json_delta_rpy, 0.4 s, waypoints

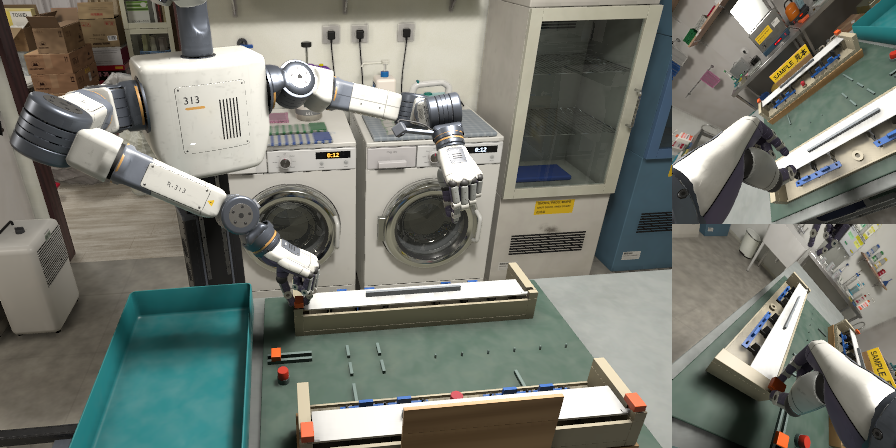R 525 32 95, 9 -2 -100, 38 92 1, 7, tips 17 29 125, 16 56 125, 7 45 63, -10 43 56, -22 42 51. L 551 370 214, 12 1 -99, -94 31 -11, 7, tips 15 -31 124, 15 -62 125, 6 -43 74, -10 -40 66, -22 -39 59. Camera 1311 -283 717, -79 39 -47, 45 89 -1

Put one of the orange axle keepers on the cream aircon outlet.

{"right": {"position": {"x": 1.2, "y": -0.2, "z": -0.8}, "grip": 0.22, "thumb": {"thumb_x": -0.6, "thumb_y": -10.6, "thumb_z": -0.8}, "index": {"index_x": -1.1, "index_y": 14.1, "index_z": -0.7}, "middle": {"middle_x": 0.0, "middle_y": 0.0, "middle_z": 2.0}, "ring": {"ring_x": 0.0, "ring_y": -1.0, "ring_z": 2.0}, "little": {"little_x": 0.0, "little_y": -1.0, "little_z": 1.0}}, "left": {"position": {"x": 0.7, "y": 0.0, "z": -0.3}, "thumb": {"thumb_x": -0.2, "thumb_y": 0.8, "thumb_z": -0.1}, "index": {"index_x": -0.3, "index_y": 0.1, "index_z": -0.8}, "middle": {"middle_x": -0.1, "middle_y": 0.0, "middle_z": 0.2}, "ring": {"ring_x": 0.0, "ring_y": 0.0, "ring_z": 0.1}, "little": {"little_x": 0.1, "little_y": 0.0, "little_z": 0.0}}}
